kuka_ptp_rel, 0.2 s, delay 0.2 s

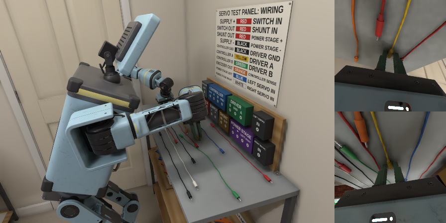R joints 123 -4 -107 77 -87 99 -16, 488 -2 20, 5 -43 -90, 99 10 0, 20. L joints 136 69 -121 118 -103 96 -29, 412 444 18, -8 41 -91, -98 -22 -1, 20. Torso joints 404. Base. Camera 135 -879 594, 20 89 -41, 96 -26 -7

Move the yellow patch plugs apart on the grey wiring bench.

R: PTP_REL {A1 -0.08, A2 -0.10, A3 0.06, A4 -0.37, A5 0.21, A6 0.15, A7 -0.05}
L: PTP_REL {A1 -0.05, A2 0.01, A3 -0.01, A4 0.00, A5 -0.07, A6 -0.05, A7 0.03}
